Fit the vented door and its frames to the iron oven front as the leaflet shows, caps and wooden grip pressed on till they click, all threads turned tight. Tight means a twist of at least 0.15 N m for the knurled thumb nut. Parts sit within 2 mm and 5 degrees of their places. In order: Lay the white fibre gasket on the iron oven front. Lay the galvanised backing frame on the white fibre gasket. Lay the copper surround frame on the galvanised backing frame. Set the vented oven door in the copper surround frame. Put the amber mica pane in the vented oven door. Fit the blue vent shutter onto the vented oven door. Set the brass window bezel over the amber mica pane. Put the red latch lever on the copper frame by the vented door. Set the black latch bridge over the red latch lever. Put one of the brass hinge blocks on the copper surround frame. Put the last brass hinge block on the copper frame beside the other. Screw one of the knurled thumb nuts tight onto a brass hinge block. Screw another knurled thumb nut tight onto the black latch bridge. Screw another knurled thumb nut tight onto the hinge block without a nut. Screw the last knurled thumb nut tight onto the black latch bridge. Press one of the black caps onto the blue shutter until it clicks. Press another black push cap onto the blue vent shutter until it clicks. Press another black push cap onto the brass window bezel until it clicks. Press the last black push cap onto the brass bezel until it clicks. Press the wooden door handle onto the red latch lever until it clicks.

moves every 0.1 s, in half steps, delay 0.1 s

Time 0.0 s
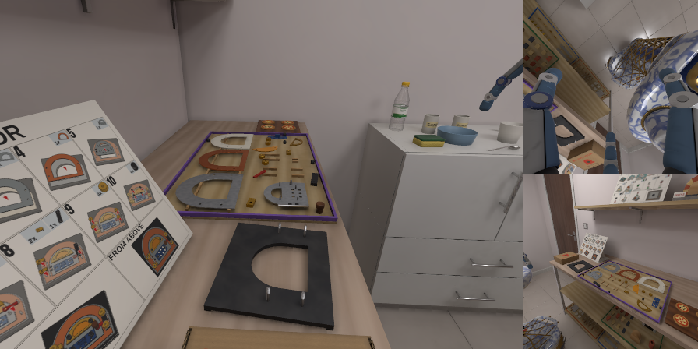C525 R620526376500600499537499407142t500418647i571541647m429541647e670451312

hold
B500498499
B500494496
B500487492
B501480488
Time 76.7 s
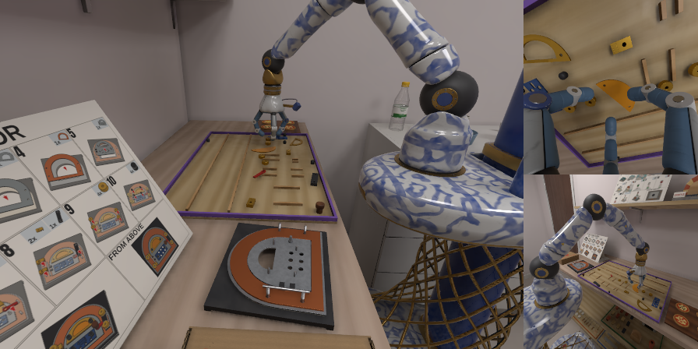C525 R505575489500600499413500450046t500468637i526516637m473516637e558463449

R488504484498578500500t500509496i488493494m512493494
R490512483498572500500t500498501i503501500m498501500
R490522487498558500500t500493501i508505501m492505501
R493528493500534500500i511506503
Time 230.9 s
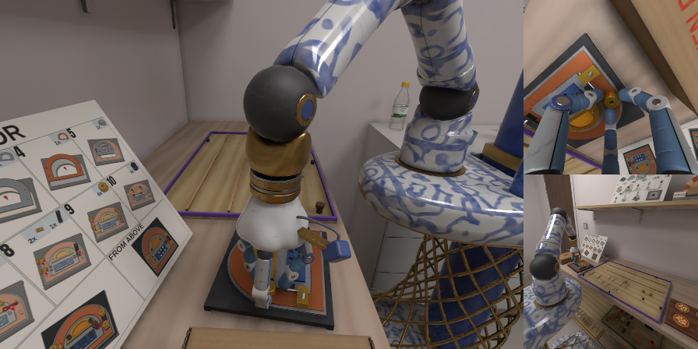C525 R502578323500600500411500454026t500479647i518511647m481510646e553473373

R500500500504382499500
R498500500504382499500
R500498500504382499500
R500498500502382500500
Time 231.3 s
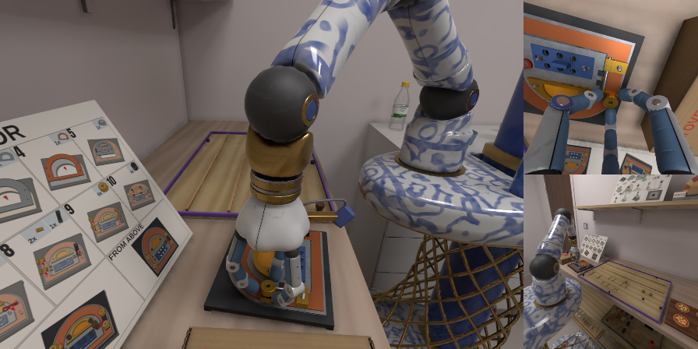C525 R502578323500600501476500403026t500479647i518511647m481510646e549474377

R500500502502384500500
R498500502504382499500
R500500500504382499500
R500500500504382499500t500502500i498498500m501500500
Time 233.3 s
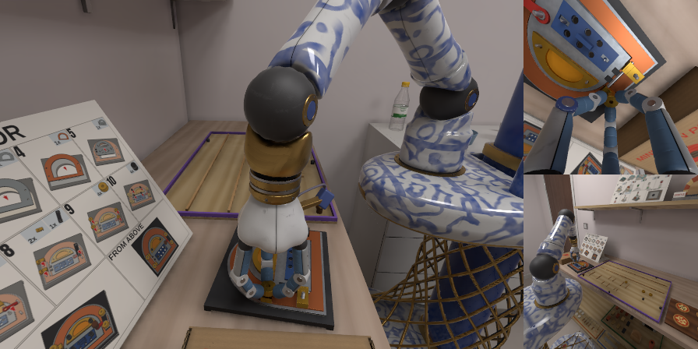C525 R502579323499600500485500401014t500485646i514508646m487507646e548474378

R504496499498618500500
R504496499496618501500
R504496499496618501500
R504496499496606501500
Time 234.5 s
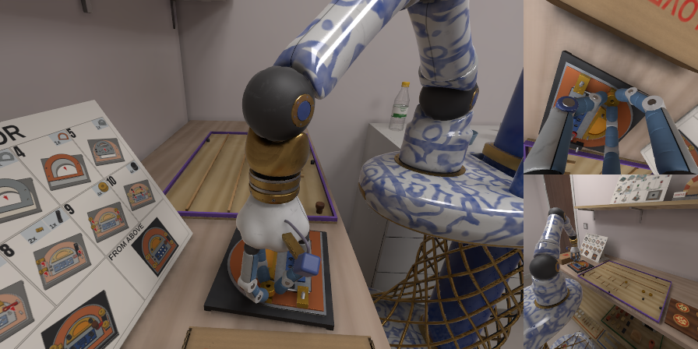C525 R502579323500600501403500526014t500486646i516507647m489509646e556473368

R502496498498544502500i470488480m521484483
R502496498500536500500
R500498498500524500500
R500496500500516500500
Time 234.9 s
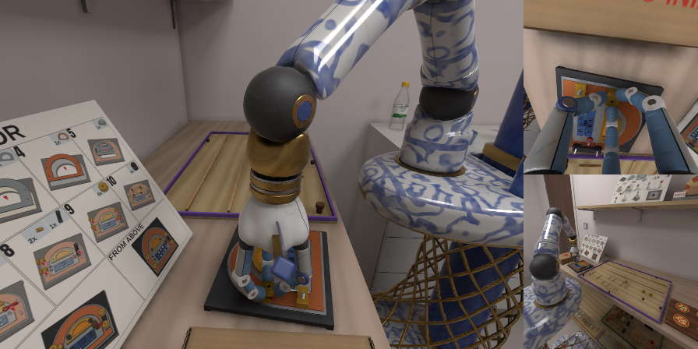C525 R502579323500600501413500549014t500486646i516507647m489509645e558473367

R500496500498514500500i469489480m521483484
R500498500498514500500
R500496500500516500500
R500496500500516500500t501519489i468491479m520482484
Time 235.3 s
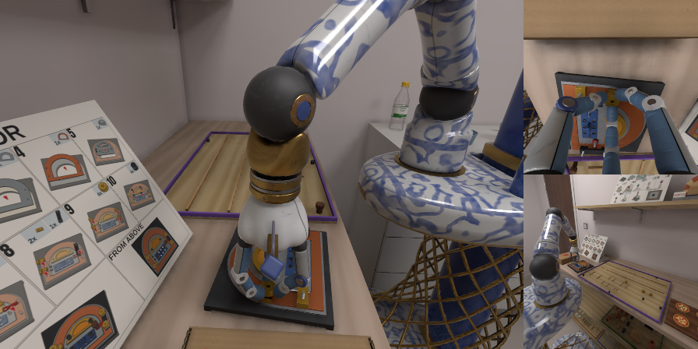C525 R502579323500600500418500557014t500486646i516506647m489509645e558473367

R500498500500516500500
R500498500500514500500
R500498500500496500500t501518489
Rt501518489i467492479m519482484
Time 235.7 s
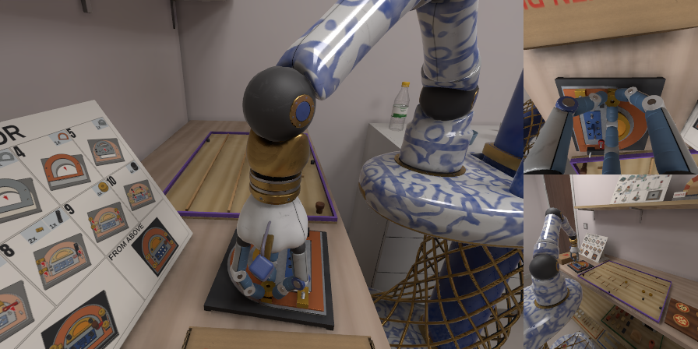C525 R502579323500600500423500564014t500486646i516506647m489509645e559473366

R500498502t501518490
Rt501518490
Rt501518490
Rt501513493i476492486m515488490
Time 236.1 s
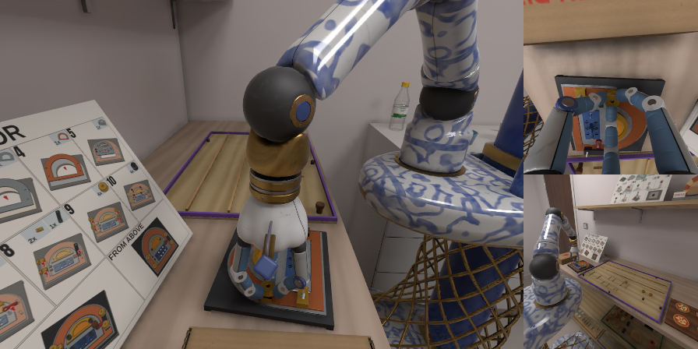C525 R502579323500600500420500560014t500486646i516507647m488508645e558473366

Rt500504498i492498497m505496498
Rt500499500i501500500m500501500
Rt500499500i501501500m499501500
Rt500499500m498501500
Rt500498500i500502500m498501500
Rt500495500i502503499m495502500
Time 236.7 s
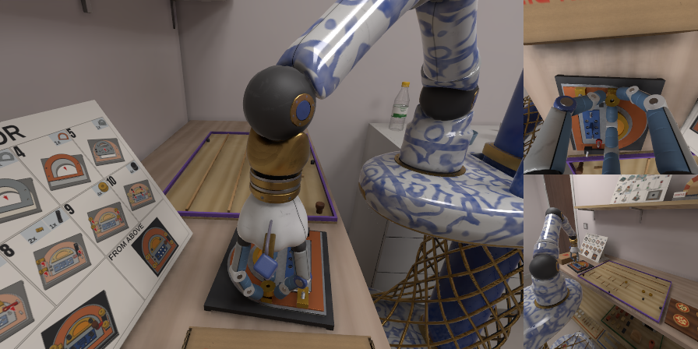C525 R502579323500600500420500560020t500483646i519508648m486510646e558473366

Rt500495500i502504499
Ri501503499m496501500
Rm497500500
hold
hold
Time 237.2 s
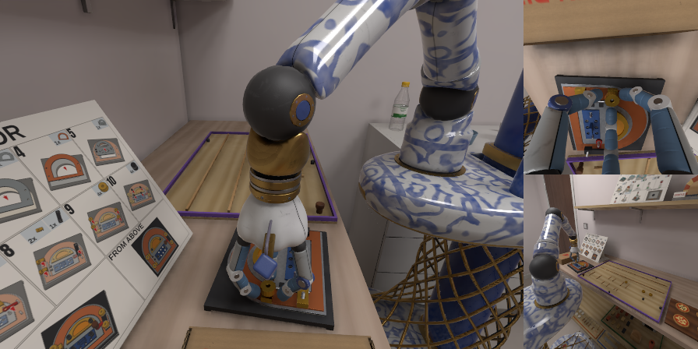C525 R502579323500600500420500560028t500478646i520511646m481511646e558473366

R500498500
R500490500
R500484500
R500482500
R500484500
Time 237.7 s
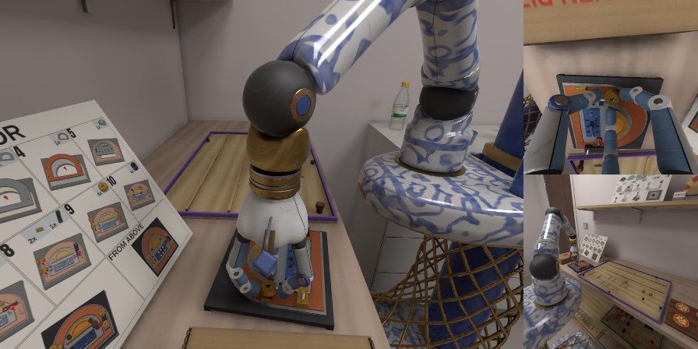C525 R502577323500600500420500560029t500478646i520511646m481511646e559472367

R500490500
hold
hold
R501492520500490500500t500499500
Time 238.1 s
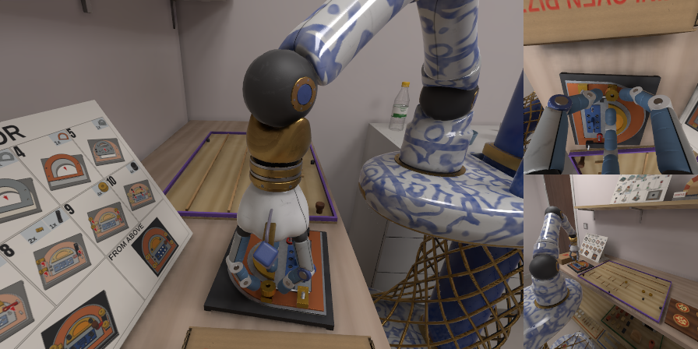C525 R502575323500600500420500560029t500478646i520511646m481511646e559471367

R500488544500478500500
R499490577500460500500
R498496601502446500500
R497498624502434500500
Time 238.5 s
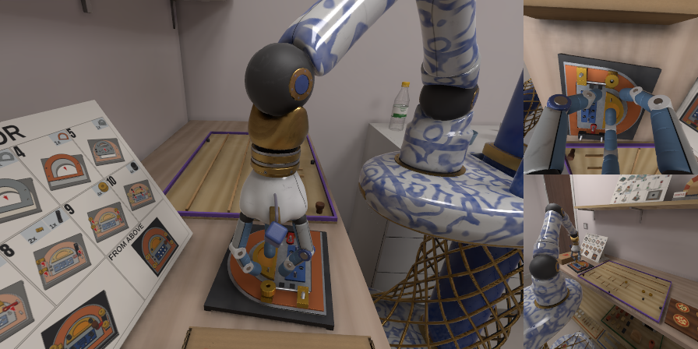C525 R502573334500600500410500543029t500477646i520512646m481511646e559465376

R497500634502428500500
R498500640502426498500
R498500642502424498500
R498500642502424498500
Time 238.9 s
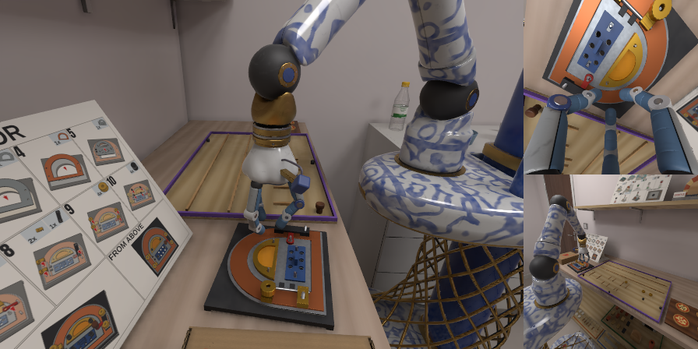C525 R501573362500600499400500493029t500477646i520512646m481511646e559457394

R497500638502424500500
R497500638502424500500
R498500640502424500500
R496500642504424499500
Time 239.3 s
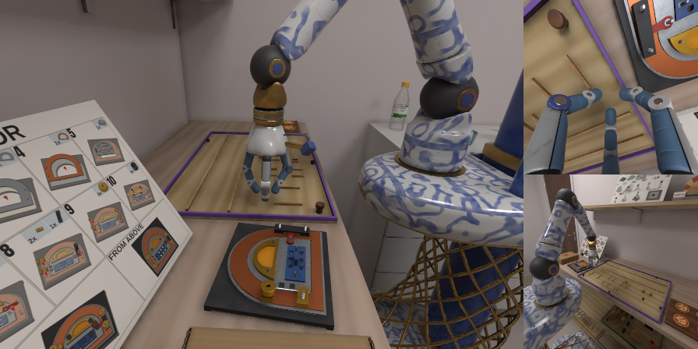C525 R501573390500600498418499442029t500477646i520512646m481511646e559454410

R496500640504424499500
R497500638502426498500
R498500640502426498500
R498498640502424500500
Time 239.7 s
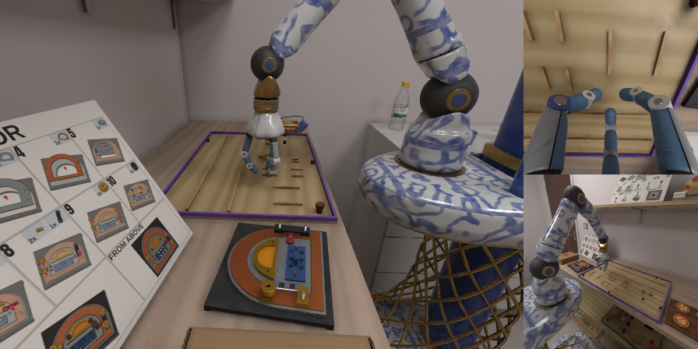C525 R500573419501600497459498409029t500477646i520512646m481511646e560454426

R498498640502424500500
R498498640502424500500
R497500638502426500500
R499506621502434500500
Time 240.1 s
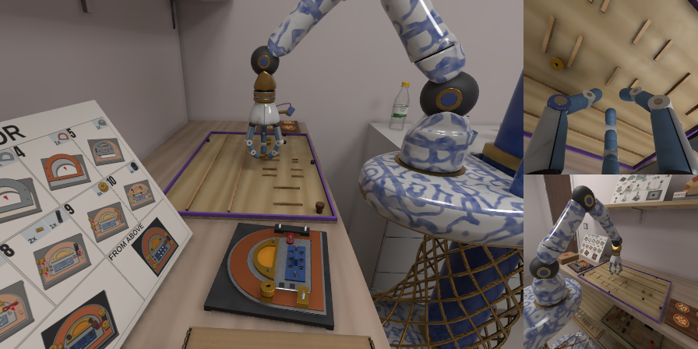C525 R499573448501600497512497401029t500477646i520512646m481511646e562458442

R500516599502446500500
R497526561500466500500
R498530529500484500500
R499520508502494502500
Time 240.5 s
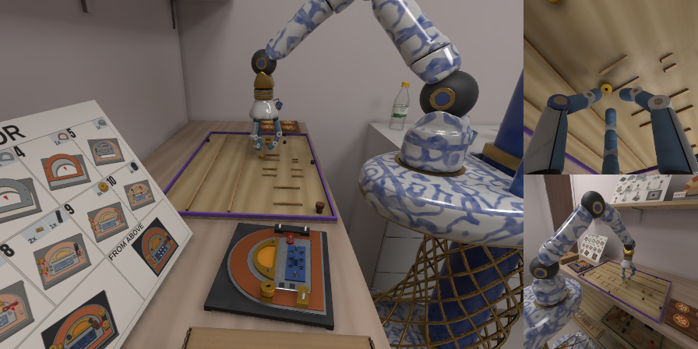C525 R498577466501600497543496410029t500477646i520512646m481511646e560463452

hold
hold
R500500498
hold
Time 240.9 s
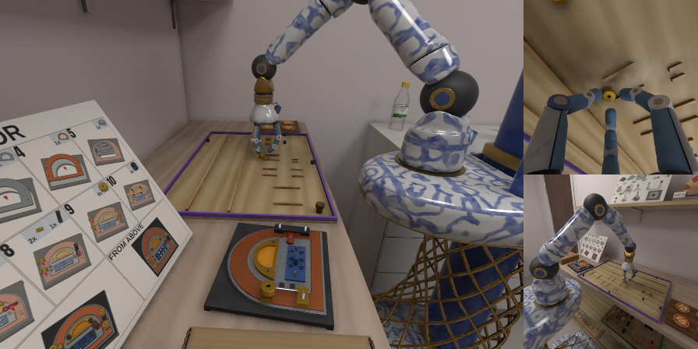C525 R498579467500600498545498411029t500477646i520512646m481511646e560463452

hold
hold
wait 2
R496512499
R494524499
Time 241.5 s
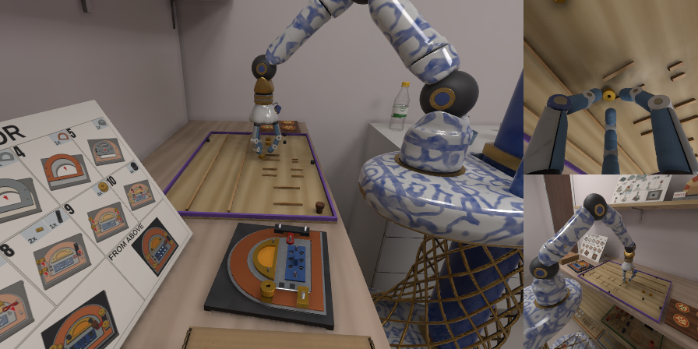C525 R498580466500600498545498411029t500477646i520512646m481511646e560464452

R494528499
R498522500498500500500
hold
R500504502500500500500
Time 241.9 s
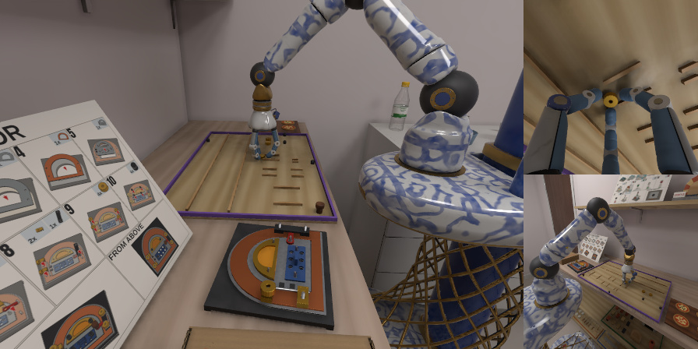C525 R497584466500600497545497411029t500477646i520512646m481511646e558466453

R500500500
Rt500504500i496498500m503498500
hold
Rt500504500i496498500
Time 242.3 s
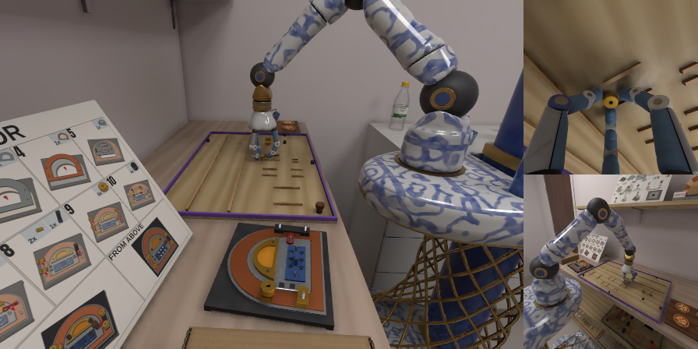C525 R497584466500600497545497411024t500480646i518510647m483510646e557466453

Rt500504500i496497500m503498500
Rt500504500i496497500m503498500
Rt500504500m503498500
Rt500501500i498499499m501500500
Rt500504498i494497497m505497498
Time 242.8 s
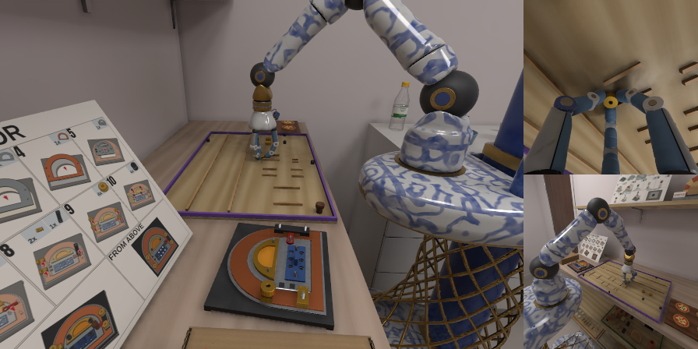C525 R497584466500600497545497411018t500483647i515509647m485509647e557466453

Rt500506497i491495495m508496496
hold
hold
Ri493495496
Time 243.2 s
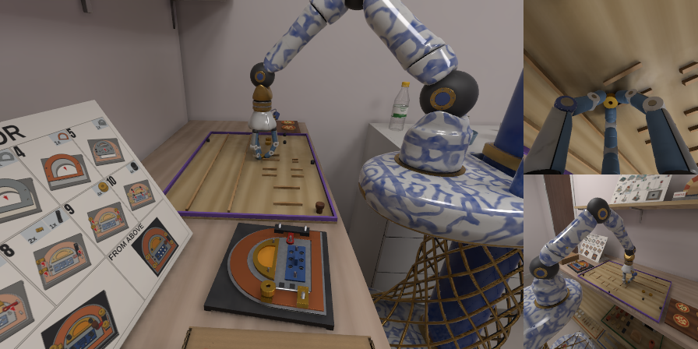C525 R497584466500600497545497411017t500484646i514508646m486508646e557466453

R500494500
R500484500
R502476500
R502476500
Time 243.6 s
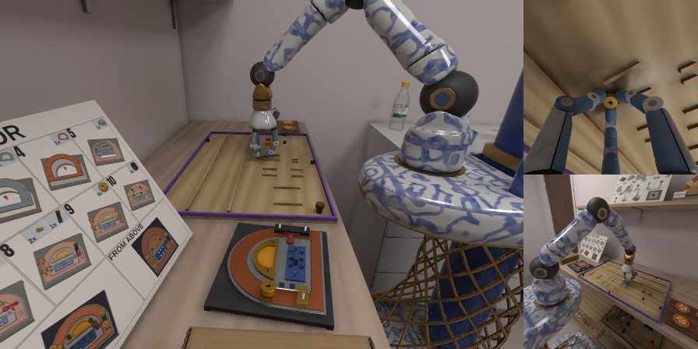C525 R497582466500600497545497411016t500484646i514508646m486508646e559465452

R500482500
hold
hold
R500498500
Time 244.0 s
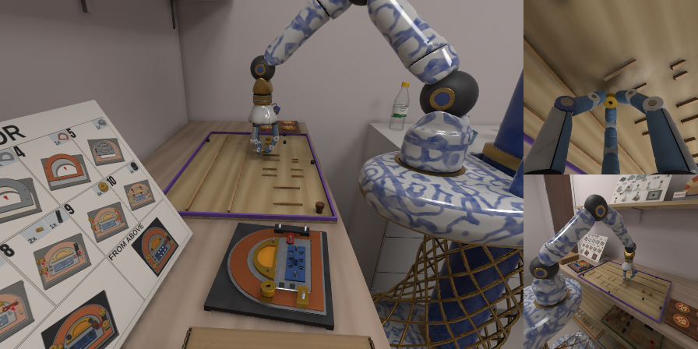C525 R497579466500600497545497411016t500484646i514508646m486508646e560464452

hold
R502488498500498500500
R503470492500496500500
R508462469500486500500
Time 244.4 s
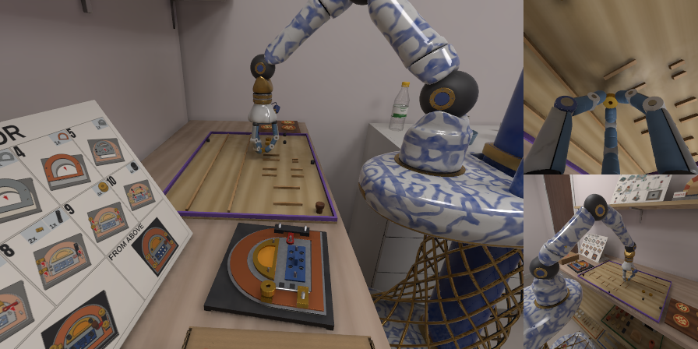C525 R498576466500600497546497411016t500484646i514508646m486508646e561463451

R515468433500470500500i494495497m506495496
R520484402500454500500
R525494379502444500500
R528498369502440500500
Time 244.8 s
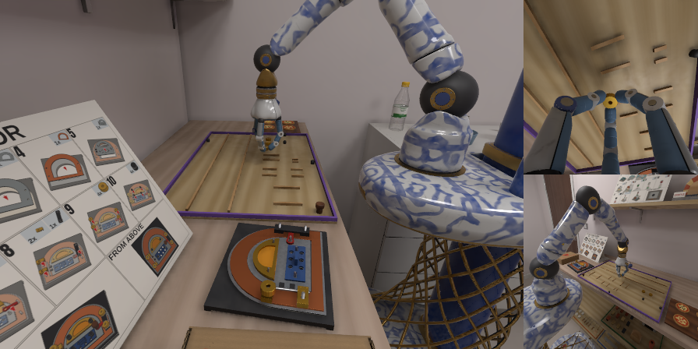C525 R502572447500600498570499428017t500483646i514508646m486508645e565456443

R528500367500440500500
R528500367500440500500
R528502369500440500500
R528500369500440500500
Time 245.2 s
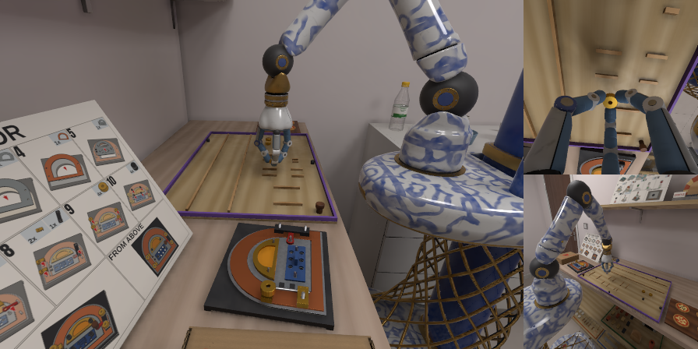C525 R508572420500600499593500465017t500483646i514508646m486508645e566452434

R528500369500438500500
R528500367500438498500
R528500367500440498500
R526500367500440500500
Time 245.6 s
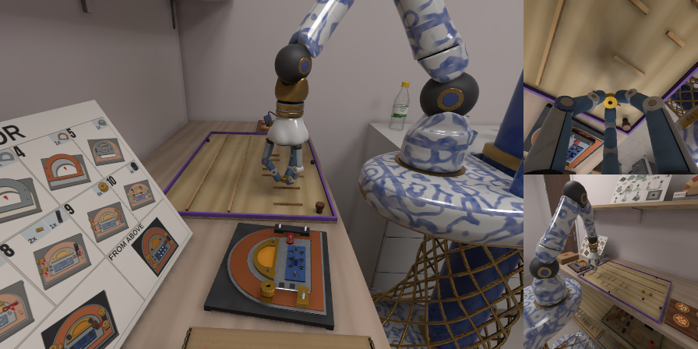C525 R514572392500600500600500508017t500483646i514508646m486508645e563452426

R528500367498440500500
R525500377498444500500
R521502394500452500500
R517506419500464500500
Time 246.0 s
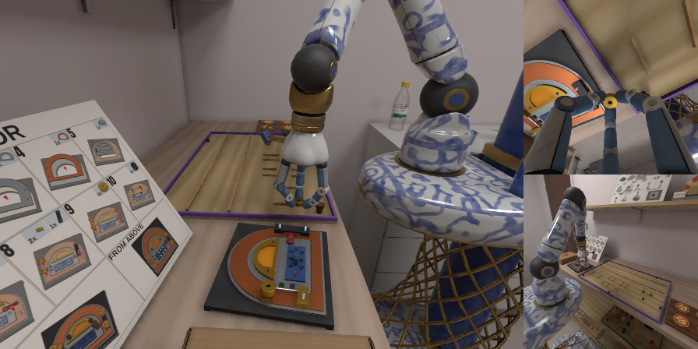C525 R520572367500600500589500547017t500483646i514508646m486508645e557455417

R511514448498476500500
R504514473498488500500
R501508490
hold
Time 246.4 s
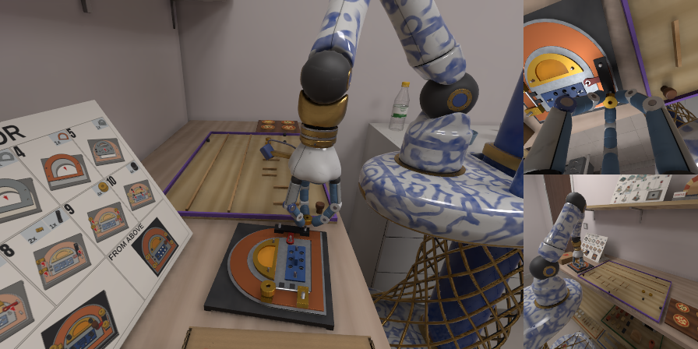C525 R521575360500600500583500556017t500483646i514508646m486508645e553458413

Rt500507497m505496498
hold
hold
R498502502
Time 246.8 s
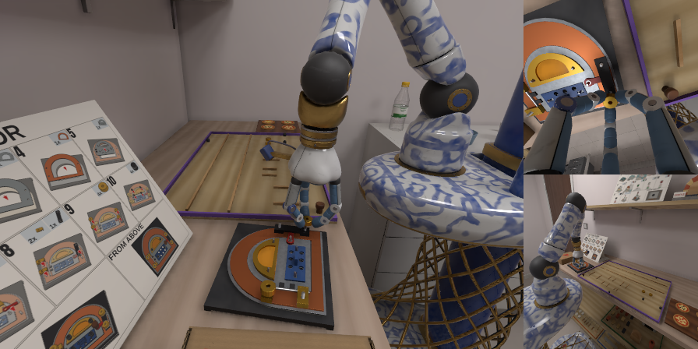C525 R521575360500600500583500556017t500484646i514508646m485508646e553458413

R498504502
R498506502
R500508500
R500508500
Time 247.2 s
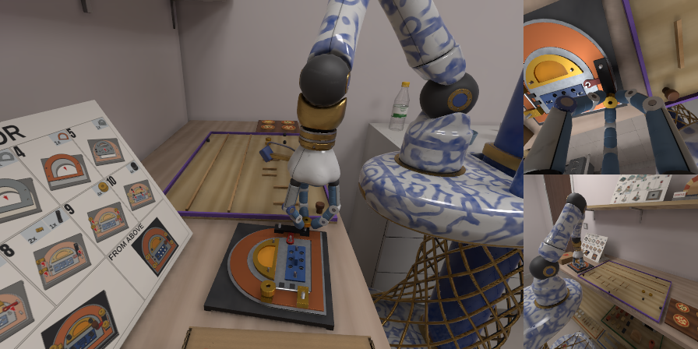C525 R521576360500600500583500556017t500484646i514508646m485508646e552458413

R500508500
hold
R500502500
hold
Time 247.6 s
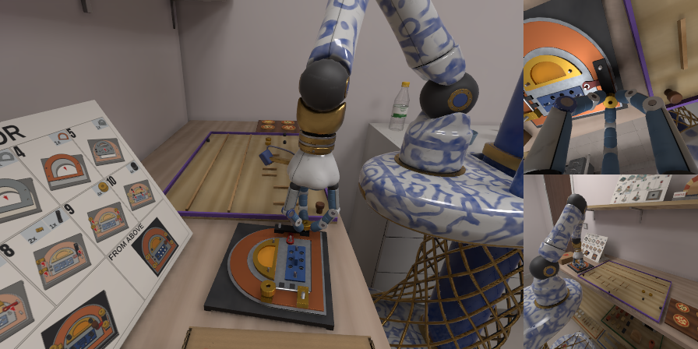C525 R521577360500600500583500556017t500484646i514508646m485508646e552459413

hold
R500498500500524500500t500510495i490493495m510494495
R500498500500552500500i489492494m512493494
R500500500498586500500t500511495
R500498500496610501500i488493494
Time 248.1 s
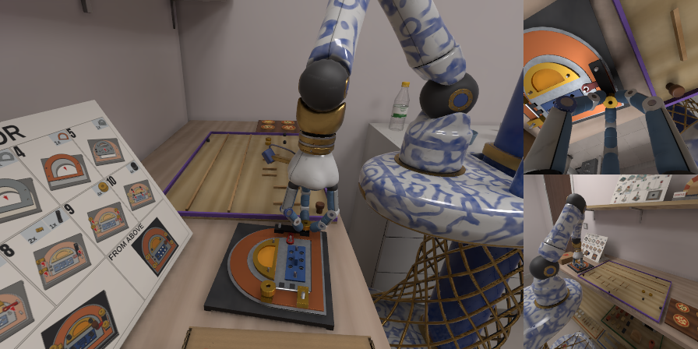C525 R521577360500600500594500534016t500484646i514507646m486508646e553458410

R500498500496622503500i488493493m510492494
R500498500498622502500t500511494
R500498500498624500500
R500498500496624501500
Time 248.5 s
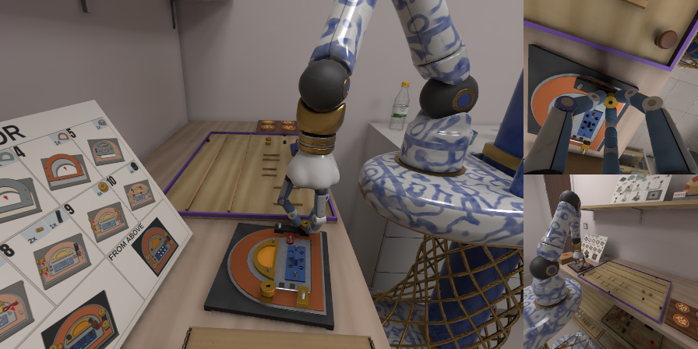C525 R521577360500600500587500451016t500484646i514507646m486508646e558455404

R500498500496624501500
R500498500498624500500
R502498500498622500500
R502496500498624500500
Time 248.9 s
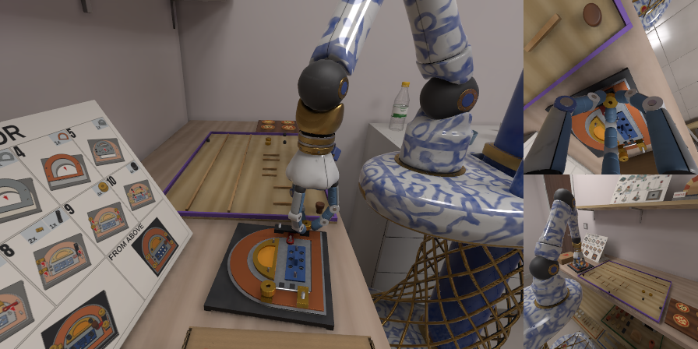C525 R520578360500600500517500401016t500484646i514508646m486508646e561454398

R502496500498624500500
R502496500498624500500e522496469
R502496500498624500500
R502496500498624500500
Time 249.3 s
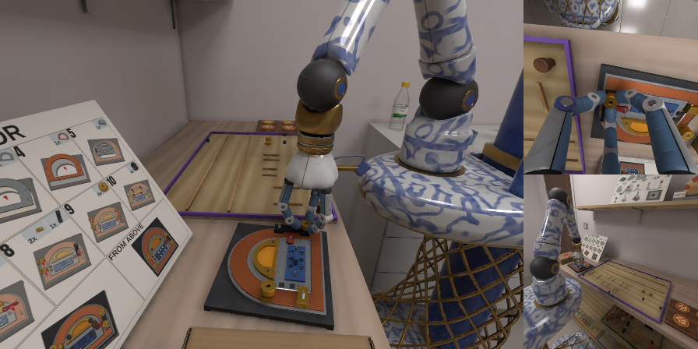C525 R520578360500600500433500425016t500484646i513508646m486508646e565453392

R504498499498624500500
R504498499498624500500
R504496499498624500500
R504496499498624500500t500509496i490492494m512490493
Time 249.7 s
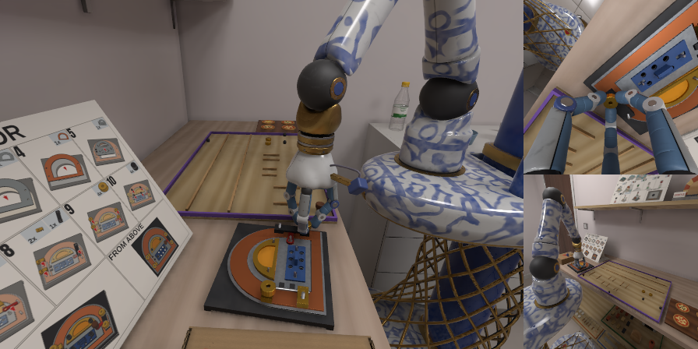C525 R520578360500600500400500504016t500485645i513508646m485509646e569453388

R504498499498624500500
R504498499498624500500
R506498499500624498500
R506498497500624498500
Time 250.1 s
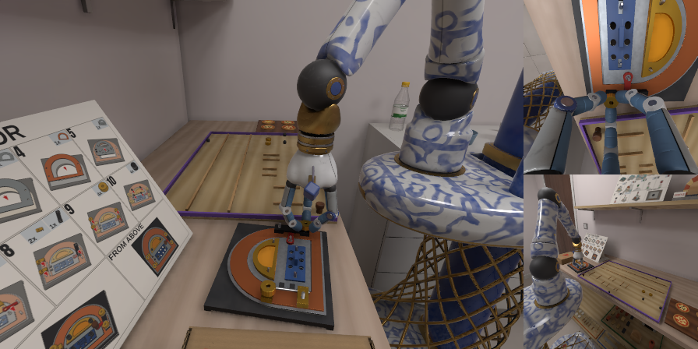C525 R520578360500600500441500581016t500485646i514508646m486509646e572454382

R506498497498624500500i487492493m510491494
R504498499498624500500
R504498499500624498500e521510463
R504500499500618498500t500506497i488496495m507496496
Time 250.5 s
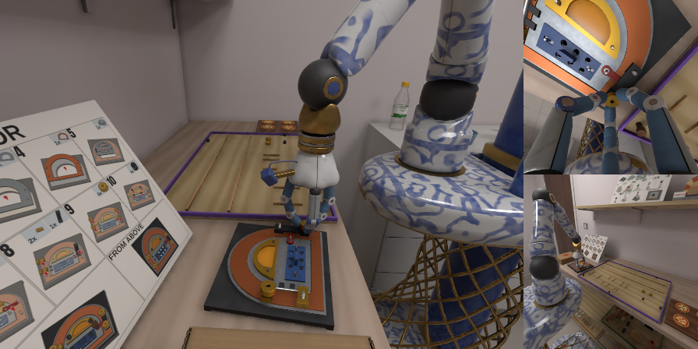C525 R520577360500600500525500597015t500485645i517507647m487506645e576455376

R504500499500600500500t500503499i496499499m502499499
R504500501500574500500t500500499i500501500m499501500
R504500501500540498500t500499500i500502500m498501501
Rt500499499i501502499m497502500
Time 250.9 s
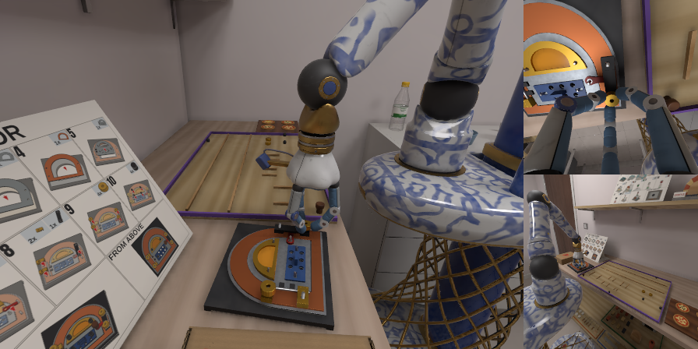C525 R520577360499600500578501562018t500483646i519507648m487506645e578457371

Rt500499499i501502499m497502500
R502500502502500500500
hold
hold
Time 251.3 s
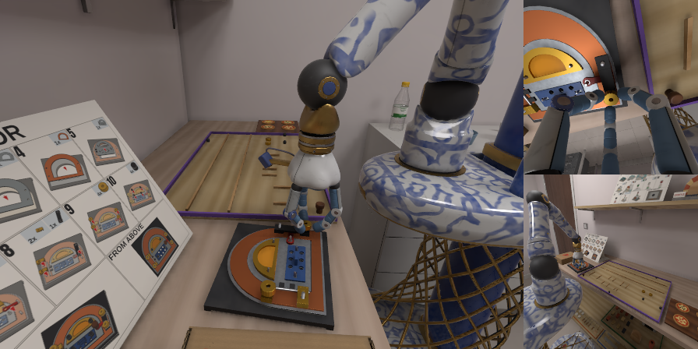C525 R521577360500600500580500560023t500481646i520509647m484508645e579457371

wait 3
R500498502
hold
Rt500502499
R500500502
hold
R500500502500486500500
R500498500500462500500
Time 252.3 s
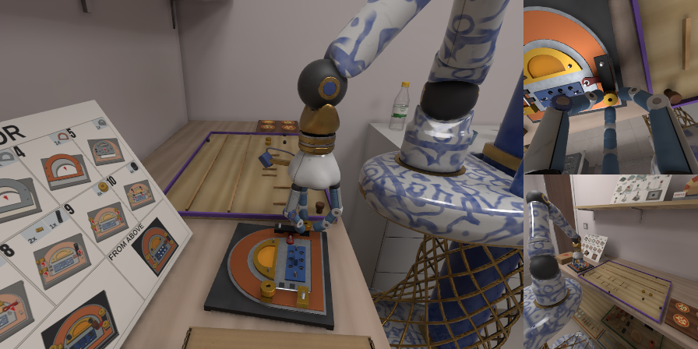C525 R521577360500600500579500561024t500480646i520509647m484508645e578457372

R500498500500432500500t500503499
R498498502500402500500
R498498502500382500500
R500498500500376500500
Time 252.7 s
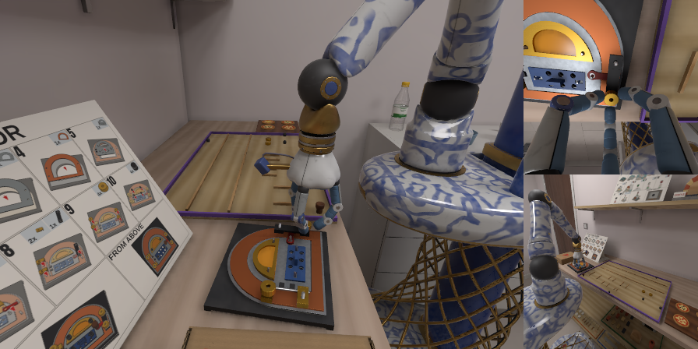C525 R521577360500600500536500593023t500482645i520509647m484508645e575455376

R500500500500376502500
R498500500500376502500t500499500m499501500
R498498500500376500500t500498501
R498498500502374500500t500497501
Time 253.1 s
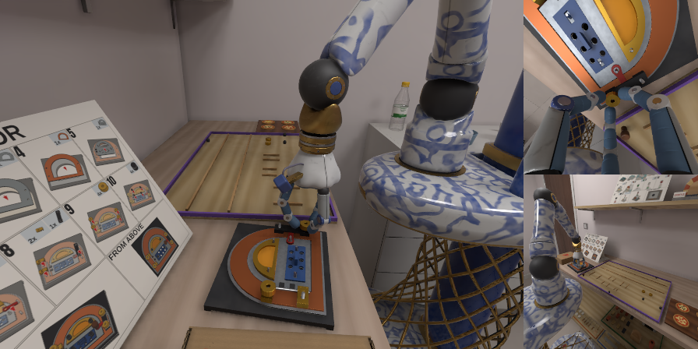C525 R521577360500600500450500586023t500483645i520509647m484509645e572454383

R500498502502376500500t500497501i499501500m499501501
R500500500502376500500t500498501m499501501
R500500500502376500500t500498501m499501501
R498500500502376500500
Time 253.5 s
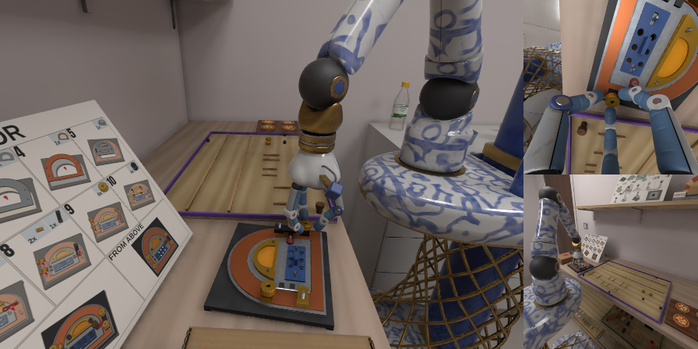C525 R521577360500600500401500514026t500479646i520510647m482510646e569453388

R498498502502376500500m499501500
R498498500502376500500i499500500
R500500500502376500500
R500500500504376499500
